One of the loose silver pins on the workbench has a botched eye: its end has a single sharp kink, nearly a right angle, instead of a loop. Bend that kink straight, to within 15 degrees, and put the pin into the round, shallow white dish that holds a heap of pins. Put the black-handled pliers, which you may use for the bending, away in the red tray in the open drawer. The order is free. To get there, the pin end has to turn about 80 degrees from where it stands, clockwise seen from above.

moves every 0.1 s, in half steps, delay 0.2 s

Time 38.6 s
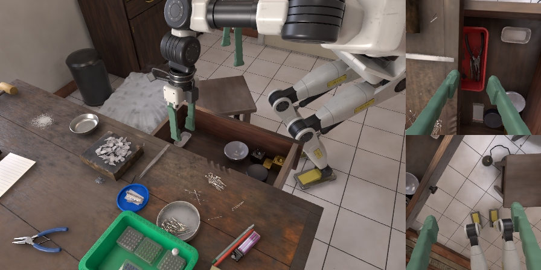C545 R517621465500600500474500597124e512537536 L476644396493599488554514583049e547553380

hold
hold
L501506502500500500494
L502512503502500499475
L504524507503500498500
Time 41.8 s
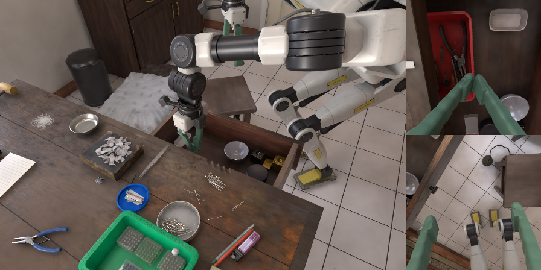C545 R517621464500600500474500597124e512537536 L483665397500600500576500565000e548562373

L500500500500596500500
L500500500500600500500
L498500501500600500500e499478514
L500500500500600500500
L500498500500600500500
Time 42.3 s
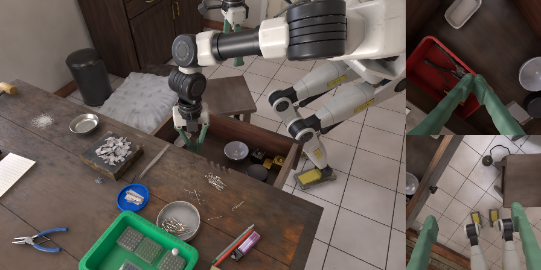C545 R517621464500600500474500597124e512537536 L483665397500600500598500483000e548557376

L500500500500600500500e502474515
L499500498500600500500
L500500500500600500500
L500500500501600502500e503476517
L500500500501600502500
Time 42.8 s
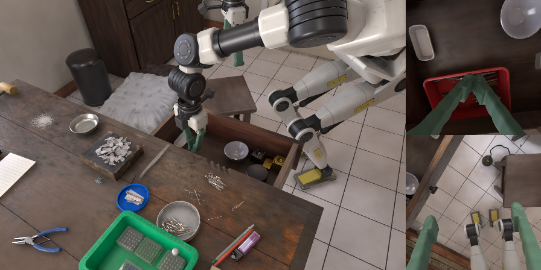C545 R517621465500600500474500597124e512537536 L483665397501600500544499410000e548551381

L500500500500598500500
L500500500500596500500e500488512
L500500500500596500500e501496502
L502500499500596500500e500500500
L500500500500596500500
